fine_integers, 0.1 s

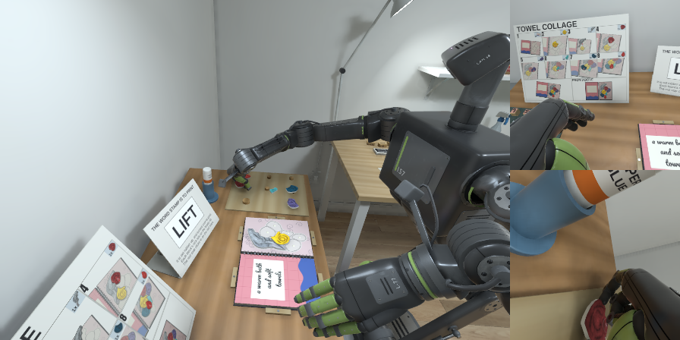R 553 -310 861, -36 -23 -90, 56 -83 0, 28, tips 16 17 108, 16 77 109, 6 44 69, -10 40 62, -21 40 56. L 449 298 1059, 11 -46 -88, -97 -25 1, 96, tips 15 12 123, 21 -106 124, 4 -106 125, -13 -107 122, -28 -104 102. Base. Camera 623 543 1454, -12 -85 -52, -99 12 3
55293,-31039,86137,28233,8590,-6332,2833,1591,1704,10771,1584,7710,10858,648,4365,6944,-961,4043,6177,-2078,3957,5586,44909,29789,105887,22050,-17033,5472,9600,1503,1200,12308,2111,-10568,12423,397,-10621,12529,-1255,-10690,12155,-2815,-10437,10222,0,0,0

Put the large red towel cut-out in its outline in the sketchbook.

55295,-31041,86134,28234,8592,-6330,1309,1693,2105,10569,1684,7311,10658,648,4365,6594,-960,4045,5828,-2067,3982,5343,44911,29796,105887,22052,-17034,5472,9600,1500,1195,12310,2112,-10562,12425,397,-10616,12531,-1257,-10692,12153,-2816,-10435,10223,3,-5,0
